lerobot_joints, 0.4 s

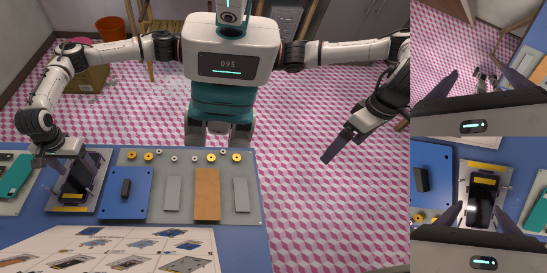R joints 96 67 -92 81 92 -94 9, 483 -468 57, 0 0 -100, 9 -100 0, 97. L joints 146 62 -125 102 -63 102 -110, 398 353 217, 0 0 -100, 58 -81 0, 128. Torso joints 390. Base. Camera 797 -23 743, -60 -4 -80, -10 99 3
{"right_j1.pos": 95.9, "right_j2.pos": 67.3, "right_j3.pos": -91.8, "right_j4.pos": 81.1, "right_j5.pos": 91.6, "right_j6.pos": -93.9, "right_j7.pos": 8.5, "right_grip.pos": 76, "left_j1.pos": 145.9, "left_j2.pos": 61.8, "left_j3.pos": -124.5, "left_j4.pos": 101.8, "left_j5.pos": -63.1, "left_j6.pos": 101.5, "left_j7.pos": -109.6, "left_grip.pos": 100, "t1.pos": 389.6, "forward.pos": 0.0, "left.pos": 0.0, "turn_left.pos": 0.0}

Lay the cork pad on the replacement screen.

{"right_j1.pos": 100.7, "right_j2.pos": 62.2, "right_j3.pos": -92.0, "right_j4.pos": 88.5, "right_j5.pos": 94.8, "right_j6.pos": -97.6, "right_j7.pos": 21.4, "right_grip.pos": 76, "left_j1.pos": 145.9, "left_j2.pos": 61.8, "left_j3.pos": -124.5, "left_j4.pos": 101.8, "left_j5.pos": -63.1, "left_j6.pos": 101.5, "left_j7.pos": -109.6, "left_grip.pos": 100, "t1.pos": 389.6, "forward.pos": 0.0, "left.pos": 0.0, "turn_left.pos": 0.0}
